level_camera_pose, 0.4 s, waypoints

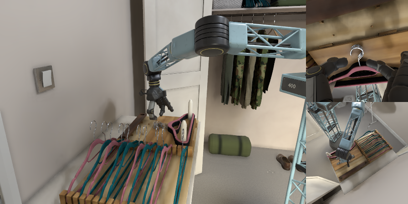R 23 445 1149, 10 99 -7, 50 1 87, 49, tips 0 -37 159, 30 122 159, 0 35 161, -30 119 162. Base. Camera 541, 0 30 96, 100 1 0
R506611537510599493550501587049t500500500i500500500m500500500r500500500 B500500500

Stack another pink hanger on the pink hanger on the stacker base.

R506586532509599494535503594054t500498502i500502498m500502503r500506496
